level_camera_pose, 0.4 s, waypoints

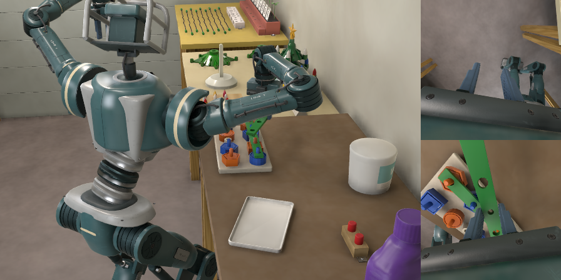R 170 748 1687, 1 100 0, 92 0 -39, 28. L -419 579 2072, -1 100 0, 83 0 -56, 40. Base. Camera 862, -1 45 89, 100 1 0
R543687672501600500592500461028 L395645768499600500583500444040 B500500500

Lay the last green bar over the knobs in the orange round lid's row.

R518687664500600500600500496000
